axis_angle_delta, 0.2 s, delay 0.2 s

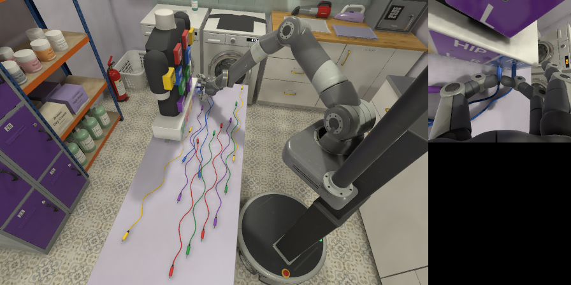R 855 80 50, 72 14 -68, 62 -56 55, 4, tips 0 -15 159, 30 94 177, 0 12 161, -30 95 176. Base. Camera -100 689 887, 51 -39 -76, -58 -82 3

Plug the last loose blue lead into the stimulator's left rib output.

position: 0.2 0.3 0.0; rotation: -0.85 -0.38 -0.37 0.1; gripper: 0.0; thumb: 0.0 1.3 -0.9; index: 0.0 0.0 0.0; middle: 0.0 -2.1 -1.4; ring: 0.0 -0.1 0.0
base: 0.0 0.0 0.0
